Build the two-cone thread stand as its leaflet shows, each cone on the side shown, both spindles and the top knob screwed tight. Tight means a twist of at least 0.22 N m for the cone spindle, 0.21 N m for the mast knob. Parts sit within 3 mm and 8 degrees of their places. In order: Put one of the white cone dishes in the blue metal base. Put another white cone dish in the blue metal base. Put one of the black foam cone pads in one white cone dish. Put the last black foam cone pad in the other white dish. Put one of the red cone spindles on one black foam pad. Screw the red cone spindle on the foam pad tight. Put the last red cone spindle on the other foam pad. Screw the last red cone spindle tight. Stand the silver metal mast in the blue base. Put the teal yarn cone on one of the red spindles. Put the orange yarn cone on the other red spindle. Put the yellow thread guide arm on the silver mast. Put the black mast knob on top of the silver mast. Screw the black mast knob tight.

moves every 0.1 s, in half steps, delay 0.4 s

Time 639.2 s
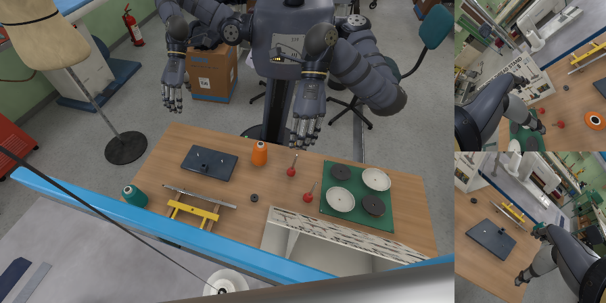C553 R452620404500600500476500403096t515488623i521606624m504606625r487607622l472604602e431556502 L540610353500600500524500597096t515512623i521394624m504394625r487393622l472396602e612609376

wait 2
Li501500500r500511501l500502501
Li502500500m501500500r500542494l502524507
Lm502500500r502564467l506554496
Li502500500r503552448l507562468
Lr502525456l504539454
Ll502512463
Lr500500495l500499483
Lr500499495l501499494
R500496500 L500496500l500500498
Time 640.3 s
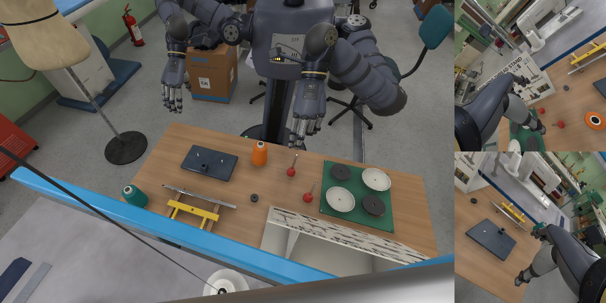C553 R452620404500600500476500403096t515488623i521606624m504606625r487607622l472604602e431556502 L540610353500600500524500597096t515512623i523395624m506394625r489457592l477449598e612609376

R500488500e500488500 L500488500e500488500
R500476500e500474500 L500476500e500476500
R502466501e500464500 L502464501e500466500
R502456501e500460500 L502456501e500458500
R500446500e501456503 L500448500e498452499
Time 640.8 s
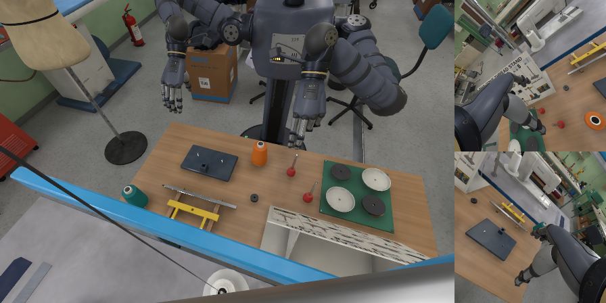C553 R452619404500600500476500403096t515488623i521606624m504606625r487607622l472604602e431555502 L540610353500600500524500597096t515512623i524395624m506394625r490460567l479461560e611608376

R500450500e501456503 L500450500e498452499
R499458502e500458500 L499456502e500458500
R500460500e500458500 L500460500e500460500
R500460500e500460500 L500460500e500460500
R500460500e500460500 L502460501e500460500
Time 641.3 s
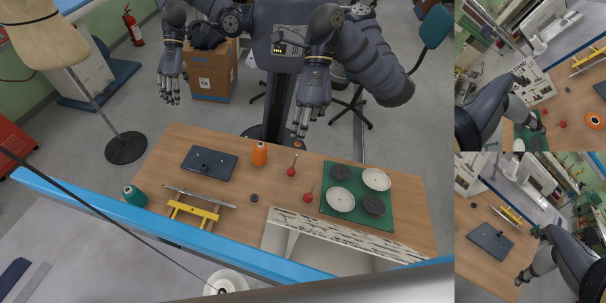C553 R452607404500600500476500403096t515488623i521606624m504606625r487607622l472604602e432544503 L540598353500600500524500597096t515512623i524395624m506394625r490460566l478461560e611596376

R502462501e500460500 L502462501e502462501
R502462501e500460500 L500462500e502462501
R500460500e500460500 L500460500e500460500
R500460500e500460500 L500460500e500460500
R500460500e500460500 L500460500e500460500
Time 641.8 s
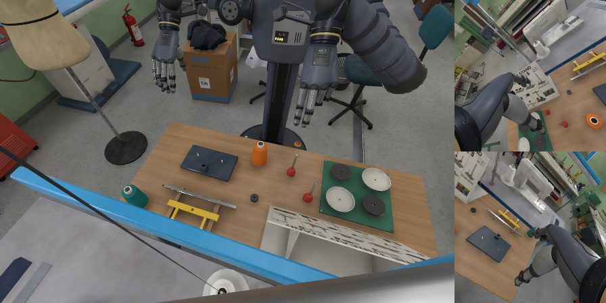C553 R452597404500600500476500403096t515488623i521606624m504606625r487607622l472604602e432535503 L540587353500600500524500597096t515512623i524395624m506394625r490460566l478461560e611587376

R500460500e500460500 L500460500e500460500
R500460500e500462500 L500460500e500460500
R500462500e500464500 L500464500e500464500
R500466500e500464500 L500466500e500466500
R500472500e498466499 L500472500e502470501
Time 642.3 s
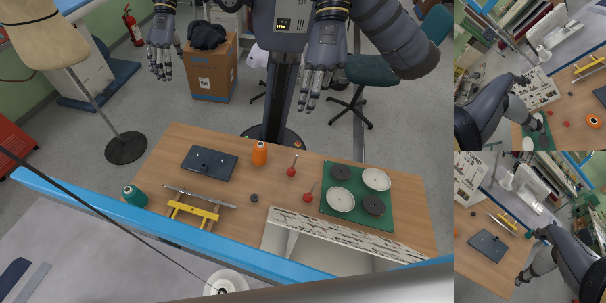C553 R452586404500600500476500403096t515488623i521606624m504606625r487607622l472604602e432524503 L540576353500600500524500597096t515512623i524395624m506394625r490460566l478461560e611576376

R502482501e496472498 L502482501e504478502
R502494501 L502494501
R500500500
hold
hold
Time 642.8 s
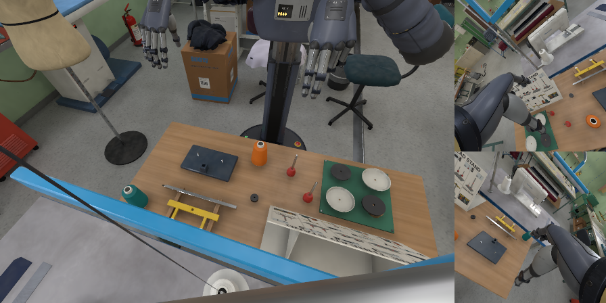C553 R452576404500600500476500403096t515488623i521606624m504606625r487607622l472604602e431512502 L540566353500600500524500597096t515512623i524395624m506394625r490460566l478461560e611565376

hold
B500500499
B500500493
B500500488
B500500489
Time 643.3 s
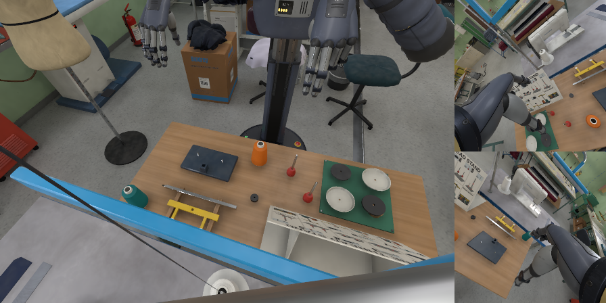C553 R452576404500600500476500403096t515488623i521606624m504606625r487607622l472604602e431512502 L540566353500600500524500597096t515512623i524395624m506394625r490460566l478461560e612565376

B503500490
B512500481
R501500498 L499500497 B524499465
B533499450
R491506492 L489506491 B539498442
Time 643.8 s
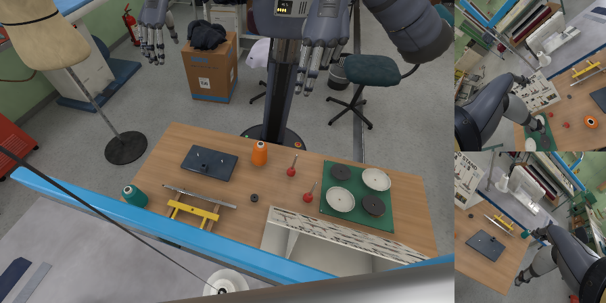C553 R450576407500600500473500404096t515488623i521606624m504606625r487607622l472604602e432512506 L536566354500600500527500596096t515512623i524395624m506394625r490460566l478461560e609565375

B542498438
R497500503 B540498440
B533498449
B524499462
B514499481
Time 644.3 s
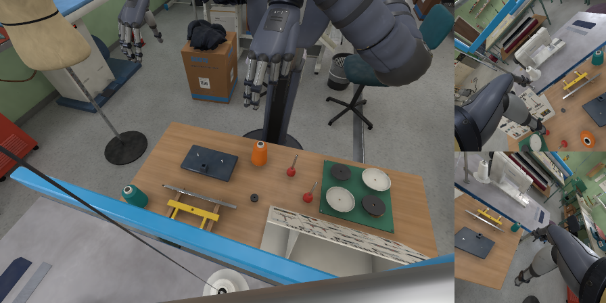C553 R432576411500600500457500410096t515488623i521606624m504606625r487607622l472604602e431512511 L508566344500600500543500590096t515512623i524395624m506394625r490460566l478461560e587565356

L508496501
R507496499
L508498501
R502498501
hold
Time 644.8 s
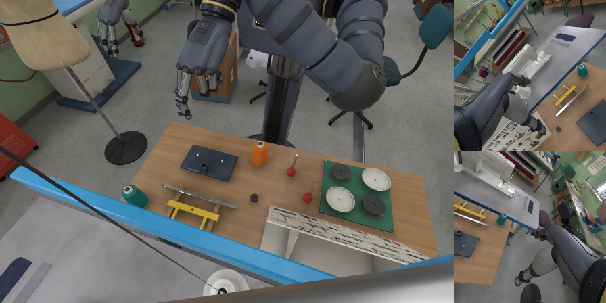C553 R417576417500600500445500417096t515488623i521606624m504606625r487607622l472604602e431512518 L482566340501600500555500583096t515512623i524395624m506394625r490460566l478461560e558564338

hold
hold
L502498501
hold
hold
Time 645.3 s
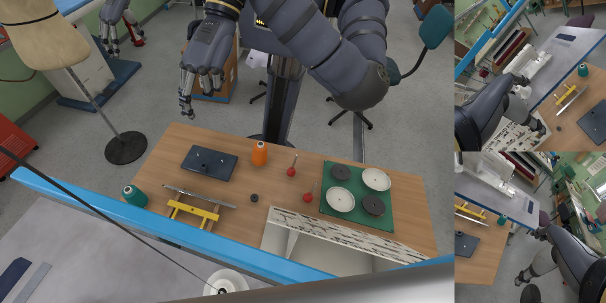C553 R418576417500600500445500416096t515488623i521606624m504606625r487607622l472604602e431512517 L484566340500600500555500584096t515512623i524395624m506394625r490460566l478461560e559565338

L516500498e518500495
L537502494500502500500e546490485
L566512479500510500500e598484475
L590524463500520500500e641484476
L590538448500534500500e653502490
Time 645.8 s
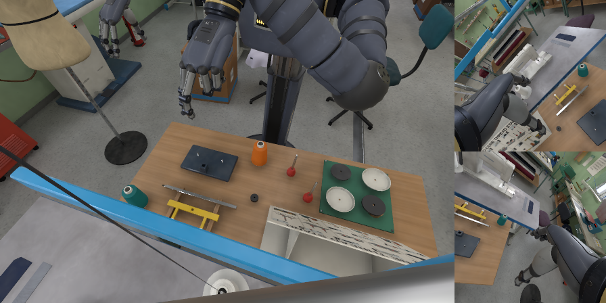C553 R418575417500600500445500416096t515488623i521606624m504606625r487607622l472604602e431512517 L484566340500600500555500583096t515512623i524395624m506394625r490460566l478461560e559565338

L575550437502544501500e635528506
L558552436502546501500
L548550440500544500500e583540521
L542546444499540502500
L542546448499540502500
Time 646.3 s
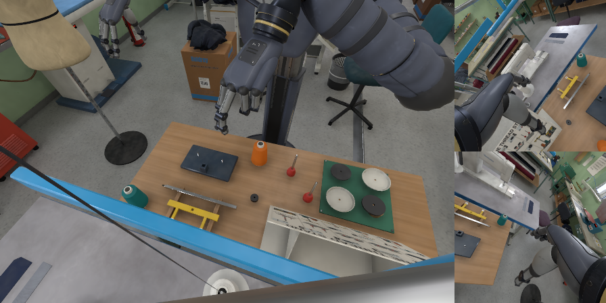C553 R418575417500600500445500416096t515488623i521606624m504606625r487607622l472604602e431512517 L504573331500600499571500571096t515512623i524395624m506394625r490460566l478461560e587562334

L542544453500538500500
L541544457500538500500
L541546461499538502500
L543546466499538502500
L546548474498540499500
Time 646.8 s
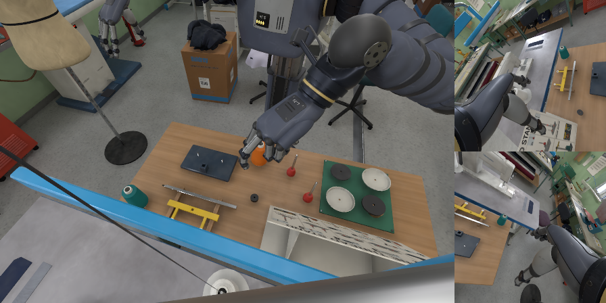C553 R418576417500600500445500416096t515488623i521606624m504606625r487607622l472604602e431512517 L517586315499600500593501537096t515512623i524395624m506394625r490460566l478461560e609571339

L550550480498542499500
L557552485500542500500
L560556491500544500500
L565560500500546500500
L570564509500548500500
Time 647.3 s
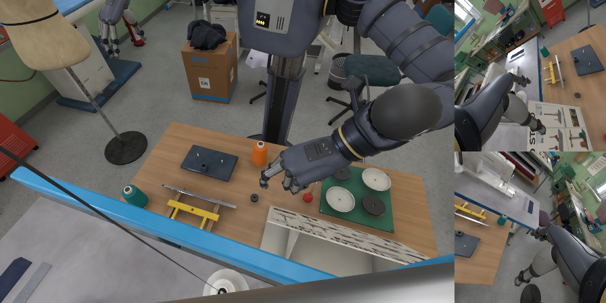C553 R418576417500600500445500416096t515488623i521606624m504606625r487607622l472604602e431512517 L529599306499600500600501500096t515512623i524395624m506394625r490460566l478461560e617575343

L578568521500552500500
L584572532500554500500
L588574543500554500500
L590576548500554500500
L587576551502552501500e535496524
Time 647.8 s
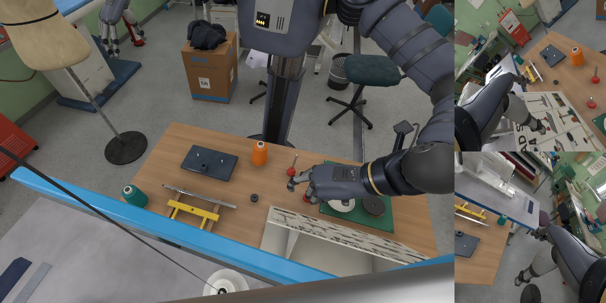C553 R418576417500600500445500416096t515488623i521606624m504606625r487607622l472604602e431512517 L547616306498600501590502457096t515512623i524395624m506394625r490460566l478461560e622579347

L584580552503550499500e532494522
L580584548501548498500
L573588543500544500500
L557582534500532500500
L538572523501522498500
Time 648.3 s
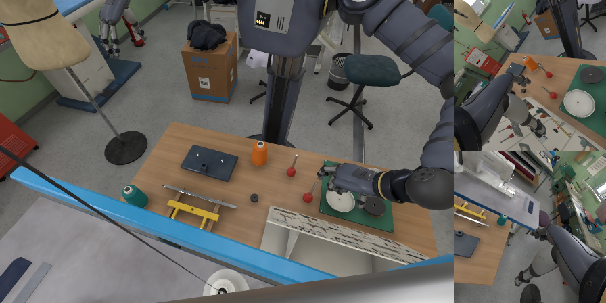C553 R418575417500600500445500416096t515488623i521606624m504606625r487607622l472604602e431512517 L572637319498600502558503419096t515512623i524395624m506394625r490460566l478461560e632580354

L520554513501514498500
L510534507500506500500
L504514502500502500500
hold
L500500500
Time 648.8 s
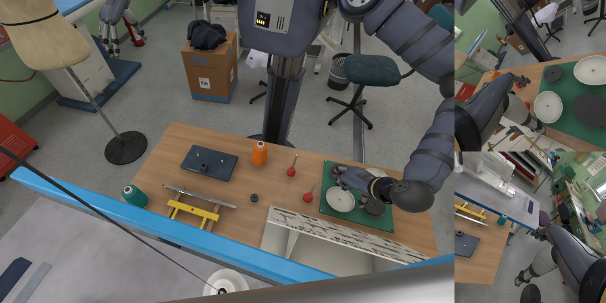C553 R418575417500600500445500416096t515488623i521606624m504606625r487607622l472604602e431512517 L587659328499600503529503404096t515512623i524395624m506394625r490460566l478461560e636582358

hold
hold
L497534501
L496566500
L497568501
L498552499t500496501i500507501m500504500
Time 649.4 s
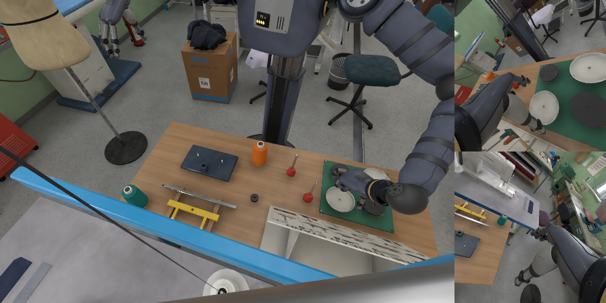C553 R418576417500600500445500416096t515488623i521606624m504606625r487607622l472604602e431512517 L588662329499600503528503404096t515512623i524395624m506394625r490460566l478461560e635584359

L500534500497500501500t500495501i500508501m500505500
L500520500t500496501i500507501m500505500
Li500501500m500505500
L500502500m500505500
Lm500505500
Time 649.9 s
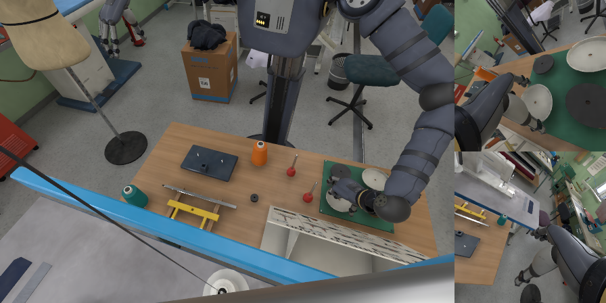C553 R418576417500600500445500416096t515488623i521606624m504606625r487607622l472604602e431512517 L587676329499600504528504404096t515510624i524399625m506396625r490460566l478461560e630592358

Lm500505500
Lm500505500
Lt500493502i499504501m500502500r500500499l501500499
Lt500485503i499507501m500504500r500500497l501500498
Lt500478503i499509501m500507500l501500497
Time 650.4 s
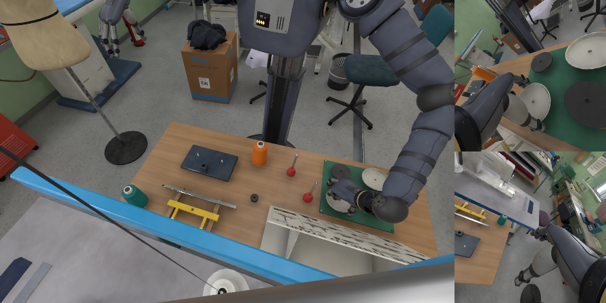C553 R418576417500600500445500416096t515488623i521606624m504606625r487607622l472604602e431512517 L588678329499600503528503404092t515509624i524400625m506403625r490460566l478461560e629593359

L500498500i500509501m500508500r500500497
L500486500i500510502r500500497l501500497
L500464500t500482502i499511502m501509500r500500497
L500430500r500500497l501499498
L495402502r500500497l500500498e532446496
L478392510500496500500e530444496
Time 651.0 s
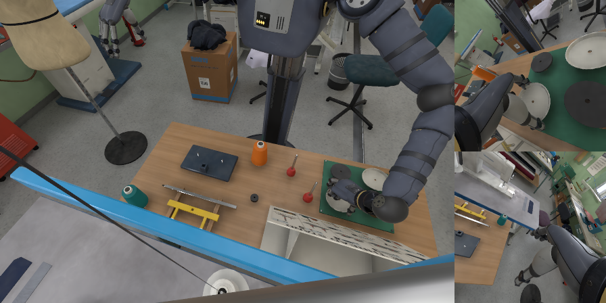C553 R418576417500600500445500416096t515488623i521606624m504606625r487607622l472604602e431512517 L588678329499600502528503404088t515506625i524401625m506404625r490460564l479461557e629593359

L456398520503494499500m500509500r500499497l500500498
L427420532503490499500
L404446541500486500500
L391466546500484500500r500499499l500499499
L387476549502482501500
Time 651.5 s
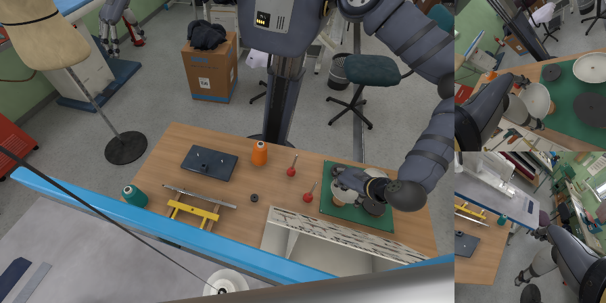C553 R418575417500600500445500416096t515488623i521606624m504606625r487607622l472604602e431512517 L586657330499600502529502404088t515506624i524401625m506404625r490460559l479461554e637582358

L387484549501482503500
L387490549499482502500t501482503r499499499l500499499e449534482
L386492551500484500500
L386494551500484500500
L384496550499482502500r500499499
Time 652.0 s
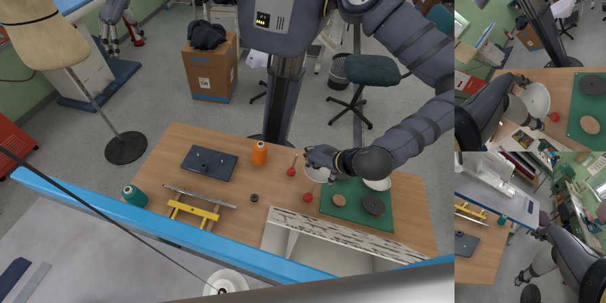C553 R418575417500600500445500416096t515488623i521606624m504606625r487607622l472604602e431512517 L559643341499600502541502409088t515506624i524401625m506404625r490459557l478460552e632584356

L384498550499482502500
L387500549501482503500
L387502549501482503500
L387504549499484502500
L386506551500484500500
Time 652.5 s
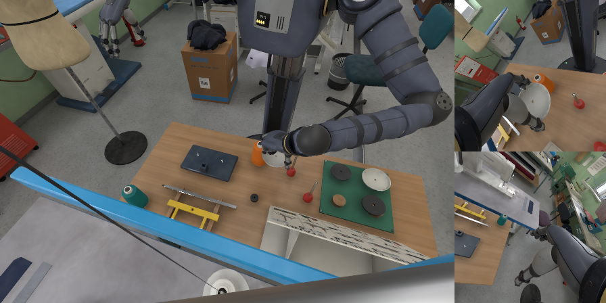C553 R418576417500600500445500416096t515488623i521606624m504606625r487607622l472604602e431512517 L527641354499600502555502417089t515506625i524402625m506404625r490458556l478459551e614596351

L387510549500482500500
L387516549497482501500
L390524548497484501500
L393536545499484502500
L404556541499486502500
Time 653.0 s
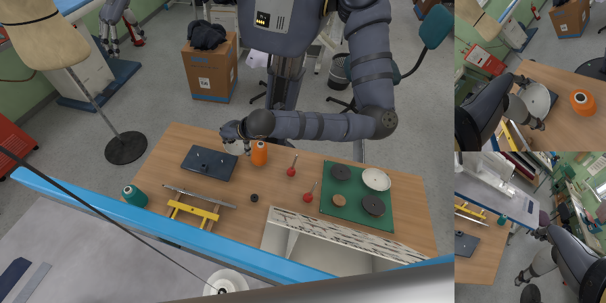C553 R418575417500600500445500416096t515488623i521606624m504606625r487607622l472604602e431512517 L495642368499600502568503427089t515506625i524402625m506404625r490457556l478459551e588605351

L419572537499488502500
L444578524499490502500
L471576511
L489558504
L497536501
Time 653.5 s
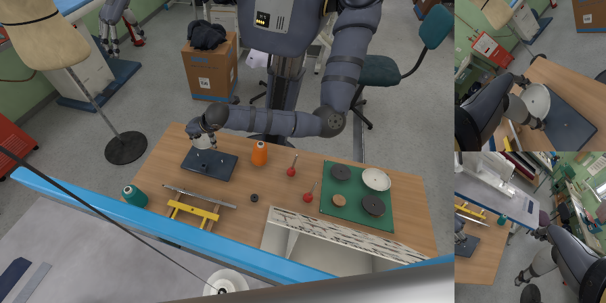C553 R418576417500600500445500416096t515488623i521606624m504606625r487607622l472604602e431512517 L465650381499600502579502438089t515506625i524402625m506404625r490457556l478459551e561610359

L501518498499498502500
Lt501482502
hold
hold
hold
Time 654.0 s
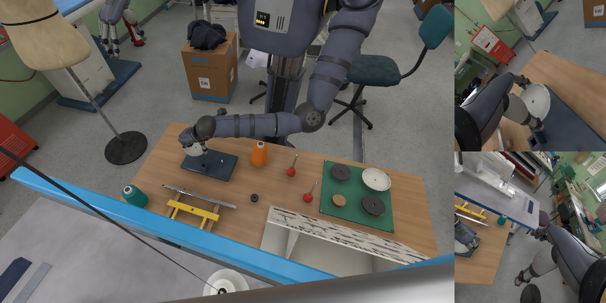C553 R418576417500600500445500416096t515488623i521606624m504606625r487607622l472604602e431512517 L456667385498600501581502442089t515506625i524402625m506404625r490457556l478459551e554614368

L500510500
L500520500499500497500
L500524500
L500524500e493500501
L502522501
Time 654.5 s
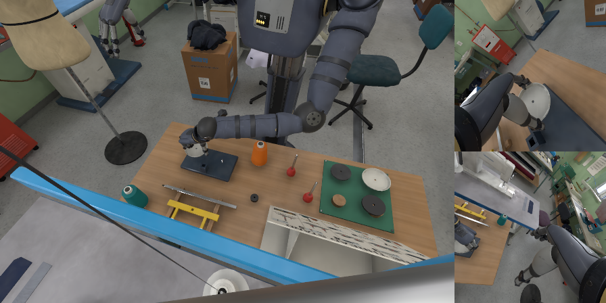C553 R418576417500600500445500416096t515488623i521606624m504606625r487607622l472604602e431512517 L456667385498600501582503442088t515506624i524402625m506404625r490457556l478459551e554615368

L501518498
L500516500
L500510500
hold
hold
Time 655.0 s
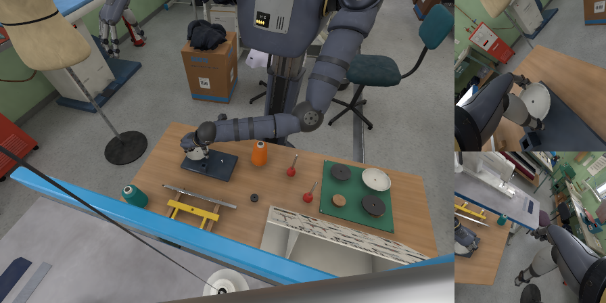C553 R418576417500600500445500416096t515488623i521606624m504606625r487607622l472604602e431512517 L456674385499600501582501442088t516506624i524402625m506404625r490457556l478459551e553615369

hold
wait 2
L500510500501500498500t500492502i499505501m500504500
L500518500t499500500i500501500m500501500
L500514500t500501500i500498500m500498500
Lt500501500i500497500m500497500
